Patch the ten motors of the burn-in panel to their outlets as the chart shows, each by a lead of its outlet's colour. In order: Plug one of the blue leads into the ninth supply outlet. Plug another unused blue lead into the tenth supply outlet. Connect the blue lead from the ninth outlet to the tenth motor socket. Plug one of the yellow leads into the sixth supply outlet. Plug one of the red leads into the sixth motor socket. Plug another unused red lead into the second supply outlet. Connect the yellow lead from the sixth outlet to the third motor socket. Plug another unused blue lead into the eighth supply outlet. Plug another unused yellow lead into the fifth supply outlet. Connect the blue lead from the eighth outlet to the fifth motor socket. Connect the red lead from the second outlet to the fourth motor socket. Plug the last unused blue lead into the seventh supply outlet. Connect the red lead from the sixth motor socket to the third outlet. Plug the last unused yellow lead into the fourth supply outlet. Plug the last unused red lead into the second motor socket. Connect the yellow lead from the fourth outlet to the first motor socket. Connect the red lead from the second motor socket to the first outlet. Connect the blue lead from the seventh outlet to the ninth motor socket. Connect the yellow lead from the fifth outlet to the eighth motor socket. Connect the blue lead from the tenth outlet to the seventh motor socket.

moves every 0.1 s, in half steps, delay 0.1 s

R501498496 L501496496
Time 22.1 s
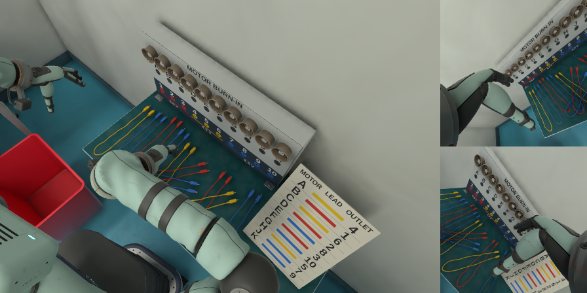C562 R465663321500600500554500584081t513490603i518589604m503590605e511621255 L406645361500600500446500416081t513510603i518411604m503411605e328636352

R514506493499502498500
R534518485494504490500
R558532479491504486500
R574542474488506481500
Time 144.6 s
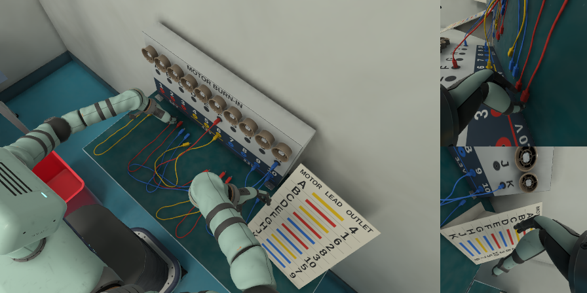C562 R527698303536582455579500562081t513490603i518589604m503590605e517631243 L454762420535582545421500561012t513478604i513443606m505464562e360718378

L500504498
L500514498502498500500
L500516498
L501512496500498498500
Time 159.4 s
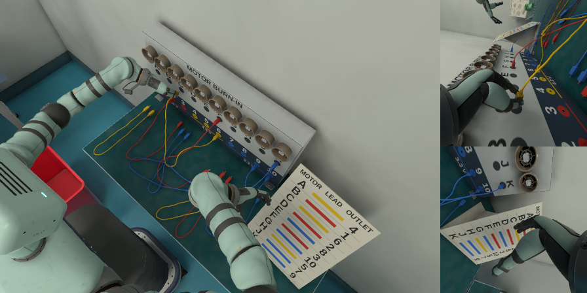C562 R527698303536582455579500562081t513490603i518589604m503590605e517631243 L460722423557578526428531563001t513471604i516451606m506462552e363707385

hold
L501496496
hold
hold
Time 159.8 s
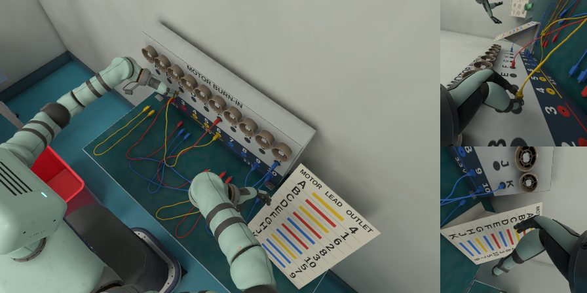C562 R527698303536582455579500562081t513490603i518589604m503590605e517631243 L460722423557578527428531563002t513472604i513451605m506462552e363707385

hold
hold
hold
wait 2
L501498502500504500500
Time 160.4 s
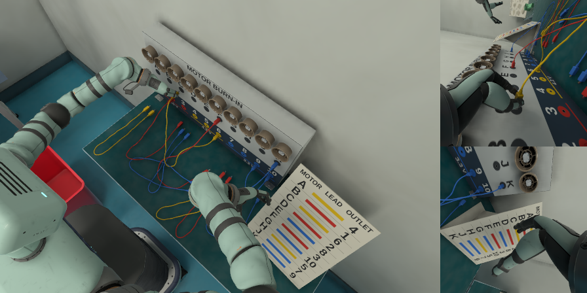C562 R527698303536582455579500562081t513490603i518589604m503590605e517631243 L460722423557578527428531563002t514472604i513451605m506462552e363707385

L505500505498506501500
L505498505498504501500
L501498502
L502496500
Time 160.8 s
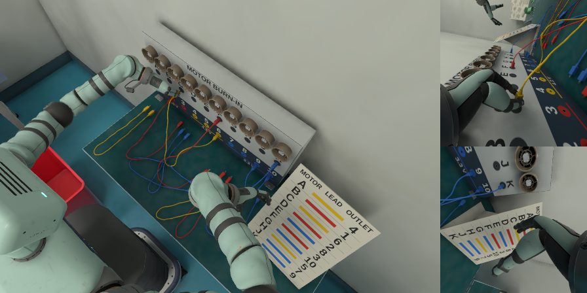C562 R527698303536582455579500562081t513490603i518589604m503590605e517631243 L461722424557579524430531564002t514472604i513451605m506462552e366706385

L501496502
L503496503
L503496503
hold
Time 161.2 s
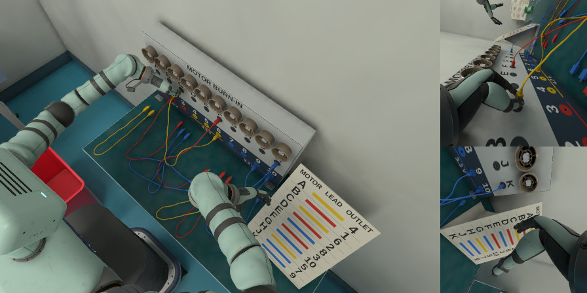C562 R527698303536582455579500562081t513490603i518589604m503590605e517631243 L462722425557578524430531565002t514472604i513451605m506462552e367706386

Lt499488496i502513495
Lt500486495i503515494
Lt500483494i503517493
Lt501479491i504521490m500500501
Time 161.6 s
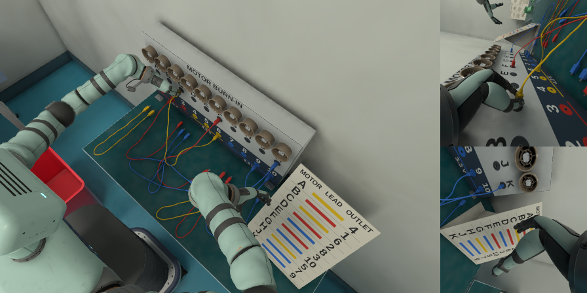C562 R527698303536582455579500562081t513490603i518589604m503590605e517631243 L462722425557579524430531564002t514471604i514451605m506462552e367706386

L501498502t502473488i505527486
L503498505t502473487i506527485
L503496507
L502498509
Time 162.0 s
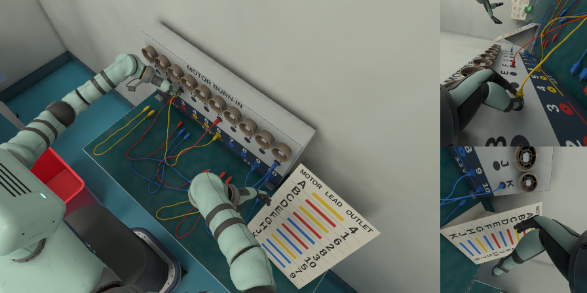C562 R527698303536582455579500562081t513490603i518589604m503590605e517631243 L463722425557579524430531565001t515470604i513451605m506463553e368705386

hold
hold
hold
L501500506
L500500508t500474488
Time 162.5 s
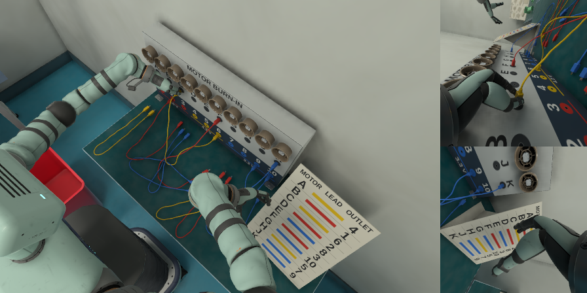C562 R527698303536582455579500562081t513490603i518589604m503590605e517631243 L463722426557579524430531565000t515470604i513451605m506463553e369705386

L504498511
L505500512
L507502514
L507500514
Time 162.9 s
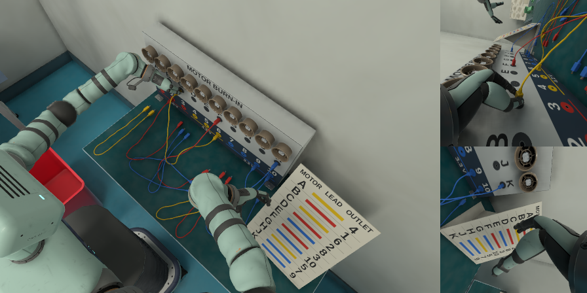C562 R527698302536582455579500562081t513490603i518589604m503590605e517631243 L463722426557578524431531565001t514470604i513451605m506463553e370704386

Lt502474487
hold
L498498501
L494498492
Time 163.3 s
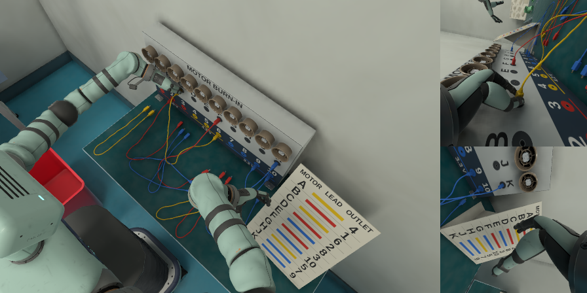C562 R527698302536582455579500562081t513490603i518589604m503590605e517631244 L464722427557579523431531565000t516470604i514451605m506463553e371704386

L494496492
L495496495
Lt503476489i505525487
Lt504474487i506528485
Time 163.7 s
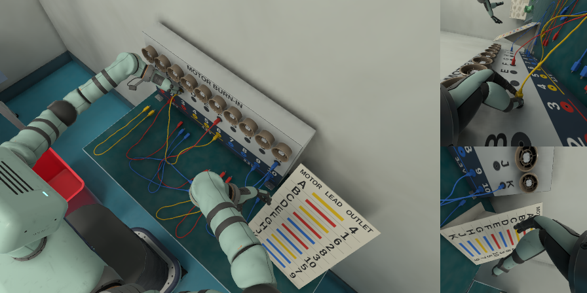C562 R527698303535582455579500562081t513490603i518589604m503590605e517631243 L463722426557579524430531564001t514470604i513451605m506463553e369705386

Lt502479491i504522490
Lt501493498i501508498
Lt500501500i500499500
Lt500501500
Lt500502499i500499499
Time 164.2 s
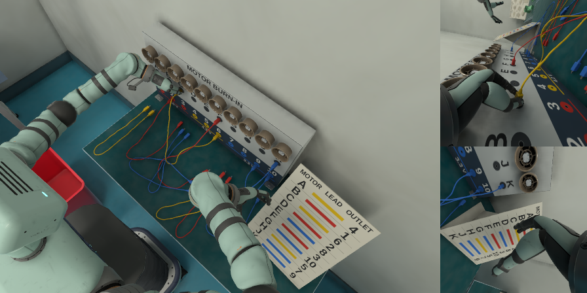C562 R527698303536582455579500562081t513490603i518589604m503590605e517631243 L463722426557578524430531564003t513471604i513449606m506463553e369705386

Lt501502500i500499500
Lt501506500i500495500m500500501
Lt500505501i500495500m500501504
Lm500501503
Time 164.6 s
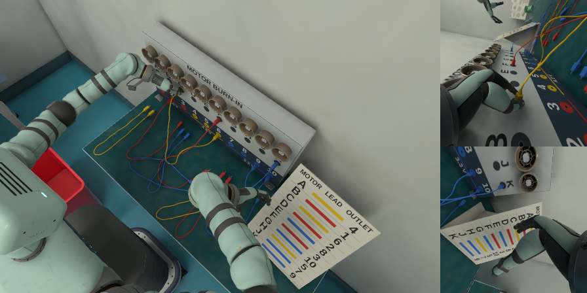C562 R527698303536582455579500562081t513490603i518589604m503590605e517631243 L463722426557579524430531564007t514474604i513447606m506462553e368705386

Li500499500m500501506
L497494497t499500500m500500505
L486480490t499500500m500500502
L476466480502500500500m500500502
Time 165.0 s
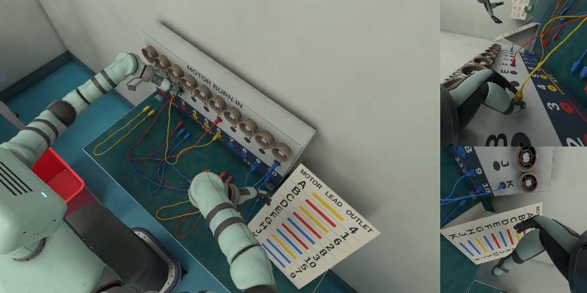C562 R527698303536582455579500562081t513490603i518589604m503590605e517631243 L463722426557579524430531564012t513478605i513443606m506464559e368705386

L481470457507500506500
L495482433511500513500
L523498421516498518500m499499502
L546516418522496522500
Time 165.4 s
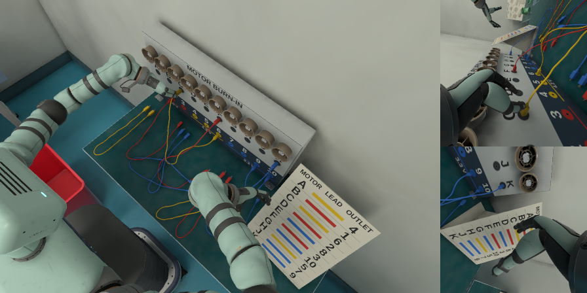C562 R527698303536582455579500562081t513490603i518589604m503590605e517631243 L459717418553580529428524565012t513478605i513443606m506464561e360704387

L549536425522498522500
L541554438516498518500
L523570462510498511500
L506580483
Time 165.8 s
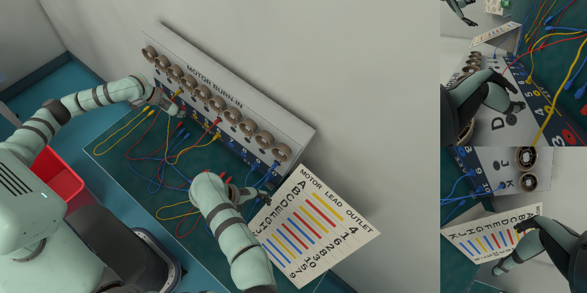C562 R527698303535582455579500562081t513490603i518589604m503590605e517631243 L469726402539582542424503566012t513478605i513443606m505463563e366705386

L497584493
L496584499
L498584500
L500582498502500500500
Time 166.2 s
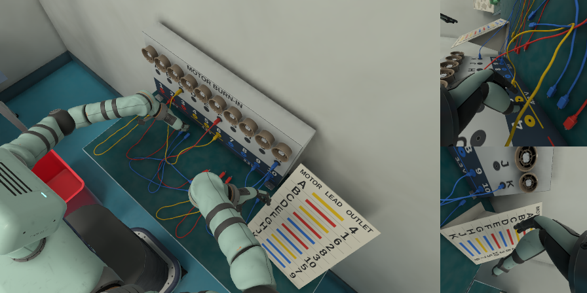C562 R527698303536582455579500562081t513490603i518589604m503590605e517631243 L469744400538582543424501565012t513478605i513443606m505463563e366713381

L499570498
L497552497
L499526498500500500500
hold
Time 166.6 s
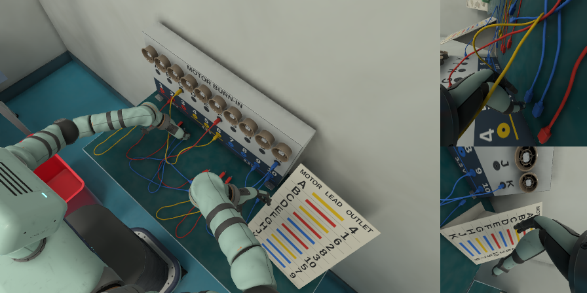C562 R527698303535582455579500562081t513490603i518589604m503590605e517631243 L470761400538582544425500566012t513478605i513443606m505463563e367720377

hold
L498496500
L498498500
L498506500
L499514498
L500516498500498500500
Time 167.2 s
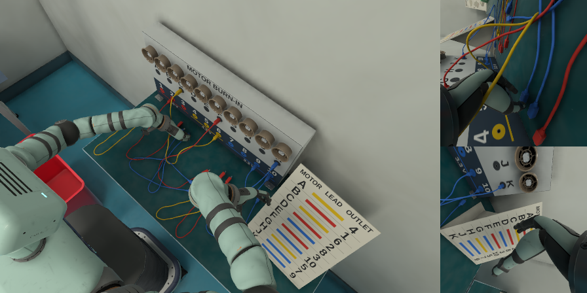C562 R527698303535582455579500562081t513490603i518589604m503590605e517631243 L470762401538582544425500566012t513478605i513443606m505463563e368720376

L500512498
L498506500
hold
hold
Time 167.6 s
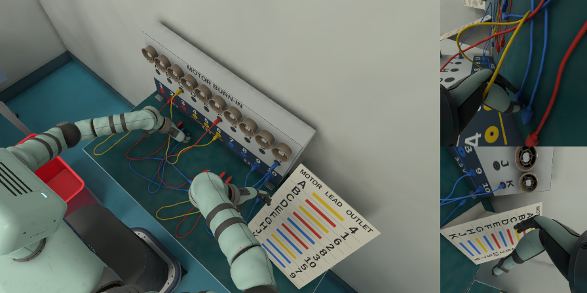C562 R527698303535582455579500562081t513490603i518589604m503590605e517631243 L470766400538582544424500565012t513478605i513443606m505463563e368722375

L498496500t500494500i500506500
hold
Li500507500
Lt500495500i501507500
